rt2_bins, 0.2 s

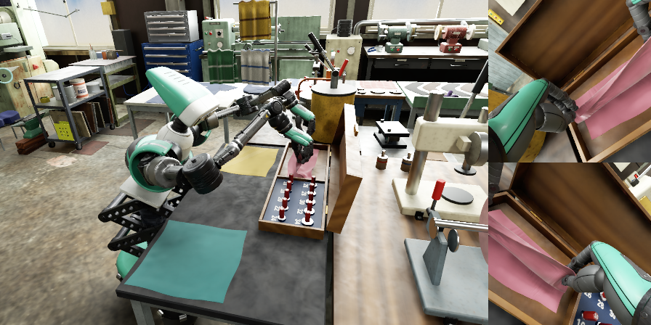R 659 -106 75, 3 -1 -100, 100 2 3, 0, tips 14 40 126, 24 49 125, 7 53 127, -10 43 56, -22 42 51. L 671 91 82, 3 0 -100, -98 22 -3, 0, tips 14 -46 122, 24 -53 126, 5 -52 125, -10 -43 56, -22 -42 51. Base. Camera 633 -1125 606, -16 87 -47, 99 16 -3

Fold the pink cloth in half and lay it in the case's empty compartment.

0 123 128 120 128 130 128 255 128 128 128 128 128 128 128 128 128 128 128 128 128 128 128 123 129 118 128 129 128 255 128 128 128 128 128 128 128 128 128 128 128 128 128 128 128 128 128 128
